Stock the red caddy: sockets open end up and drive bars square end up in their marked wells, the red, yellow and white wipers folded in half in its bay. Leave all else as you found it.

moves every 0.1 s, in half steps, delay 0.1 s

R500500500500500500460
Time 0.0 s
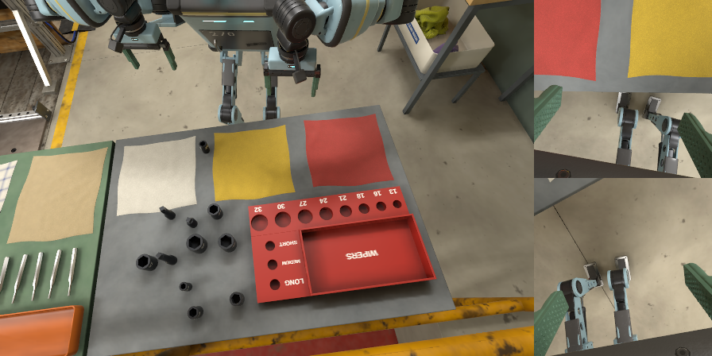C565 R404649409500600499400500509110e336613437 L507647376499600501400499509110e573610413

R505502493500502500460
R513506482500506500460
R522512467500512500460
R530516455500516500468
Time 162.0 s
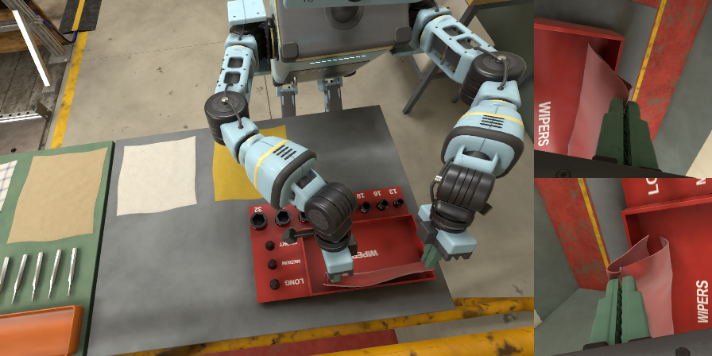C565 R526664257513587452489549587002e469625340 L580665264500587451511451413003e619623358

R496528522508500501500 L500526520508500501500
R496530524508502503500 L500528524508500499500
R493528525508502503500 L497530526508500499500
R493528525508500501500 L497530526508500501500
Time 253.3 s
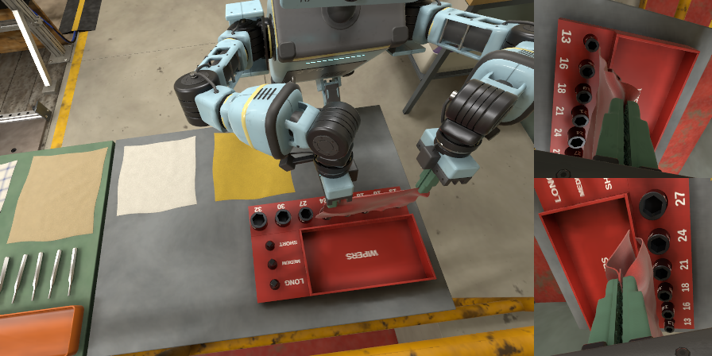C565 R526646294511597476487525596003e457614345 L578646302495597474513475404002e634612367

hold
hold
hold
L500500500
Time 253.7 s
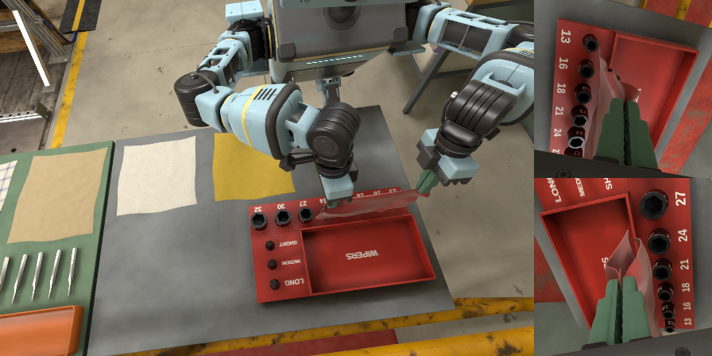C565 R526646294511597476487525596003e457614345 L578646302495597474513475404002e634612367

R500500500
hold
R499498492498500500500 L500498490498500500500
R496496475494500499500 L501494474494500499500
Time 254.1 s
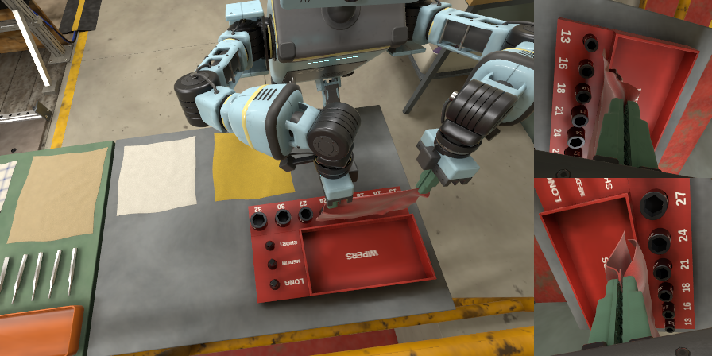C565 R526646294511596476487525596003e457614345 L578646301496596474513475404002e634612367

R496492457488500498500 L500492457488500498500
R494490444486500498500 L498490443486502498500
R495490438484502499500 L501488435484500497500
R495490436484502499500 L501490435484500497500
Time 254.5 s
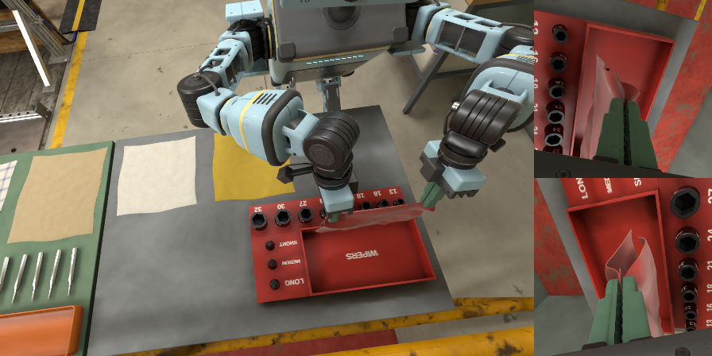C565 R525644284512594468488533594003e459614345 L577644291496594466512467406002e630612365

R497494438484500497500 L503494440484500497500
R500502445486500498500 L506500444486500498500
R501508449488500500500 L507506448488500498500
R503510450488500500500 L506510452490500498500
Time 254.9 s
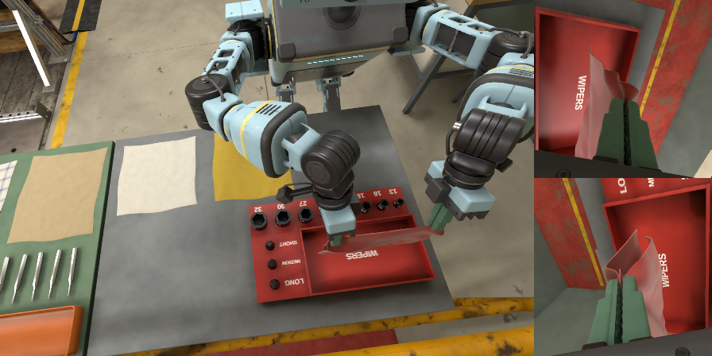C565 R525643271514590459489543590003e463615344 L578643278498590457511457410002e624613363

R505510450490502498500 L508512453490500498500
R505512452490502498500 L508512453490500498500
R504514456490500500500 L508512455490500498500
R503516460490500500500 L507516461490500498500
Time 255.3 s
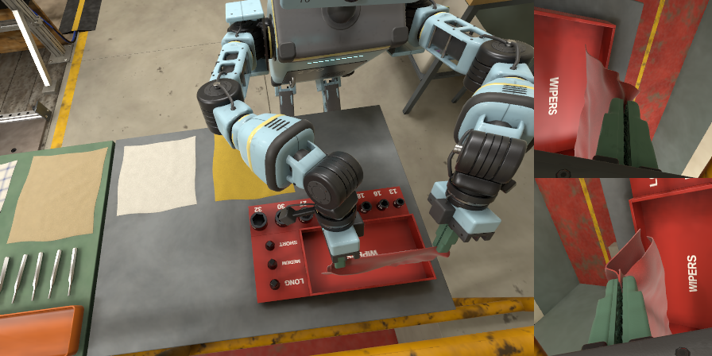C565 R526646261514587452489549586003e468617342 L579646268498587451510451413002e618616360

R502518468492500499500 L506520469490500498500
R500524478494500499500 L504524478
R500528488 L504528489
R499530494 L503530494498498500500
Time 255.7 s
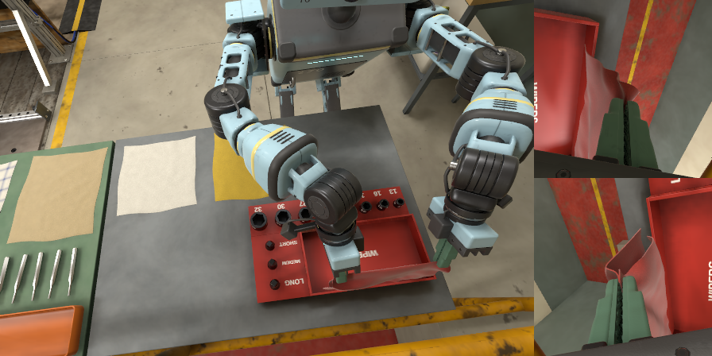C565 R527650255515584448489553584003e472621341 L580651262499584446510447416002e615619359

R499530496 L503528496
R498530498498500500500 L505530497498500500500
R498528498 L502530498
R498528498498502500500 L502528498
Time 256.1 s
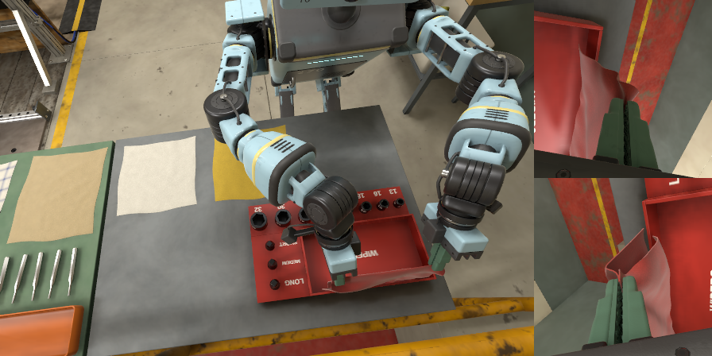C565 R527657254515584448489554583003e470624341 L580657261499584445510446417002e617622358

R498520500 L502520498
R498510500
L502502500
hold
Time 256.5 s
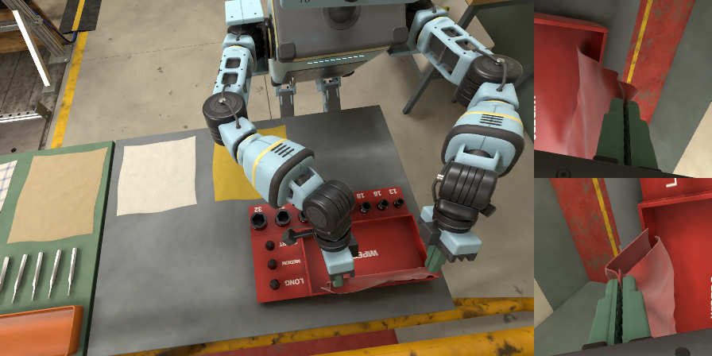C565 R527660254515583447490555583003e469626340 L580660261499584445510446417002e618624358

hold
hold
hold
hold
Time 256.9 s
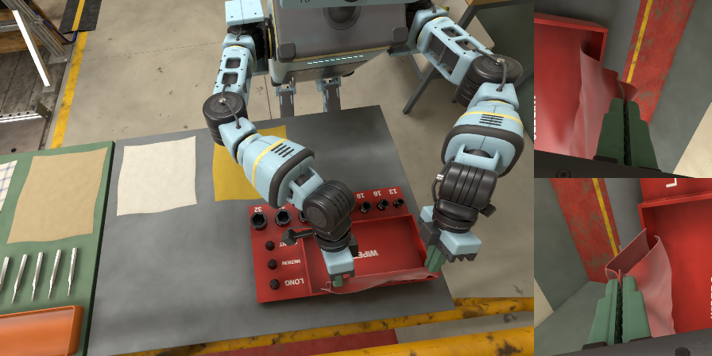C565 R527660254515583447490555583003e469626340 L580661261499584445510446417002e618624358

hold
hold
hold
hold
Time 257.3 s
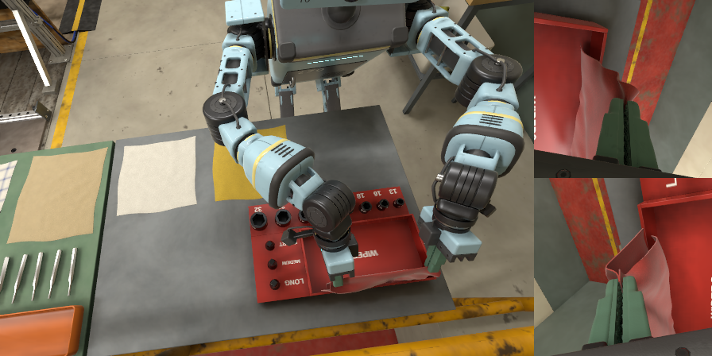C565 R527660254515583447490555583003e469626340 L580661261499584445510446417002e618624358

hold
hold
hold
hold
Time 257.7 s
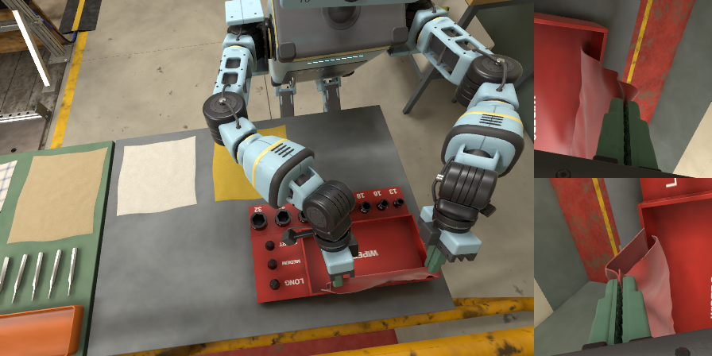C565 R527660254515583447490555583003e469626340 L580661261499584445510446417002e618624358

R497510506502500502500 L503510505
R496518509 L504520509
R496522511502500500500 L504524511502498500500
R496524511504500501500 L502522513
